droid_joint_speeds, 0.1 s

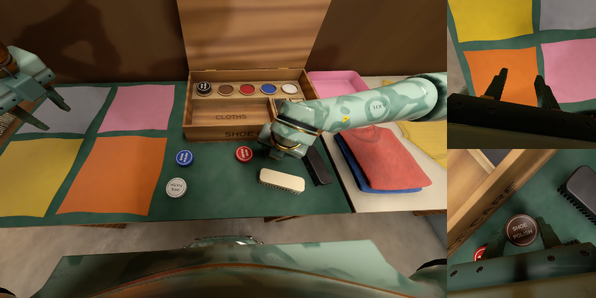R joints 103 41 -102 136 -153 113 -90, 426 -173 793, 26 -16 -95, -50 -86 0, 54. L joints 148 70 -121 120 -125 118 -104, 460 377 941, 7 21 -98, 94 -35 -1, 50. Torso joints 183. Base. Head -3 60. Camera 206 -3 1197, 50 -2 -87, -5 -100 0

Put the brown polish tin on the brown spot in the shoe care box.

[0.41, 0.06, 0.28, 0.09, 0.48, 0.22, -0.19, 0.58, 0.00, 0.00, 0.00, 0.00, 0.00, 0.00, 0.00, 0.55, 0.000, 0.000, 0.000, 0.00, 0.00, 0.00]
